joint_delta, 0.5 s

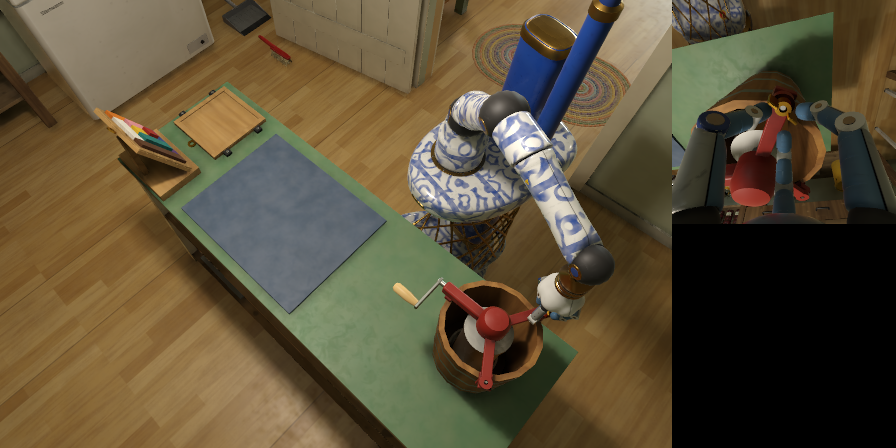R joints -50 37 31 76 -18 73 19, 247 498 275, 0 0 -100, 46 89 -1, 30, tips 0 -23 146, 20 12 146, -20 12 146. Torso joints 577. Base. Camera 794 578 1333, -23 -43 -87, -84 54 -4

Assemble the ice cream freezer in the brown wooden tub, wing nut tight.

R476482452516535487704501t500500500i500499500m500500500 B500500500
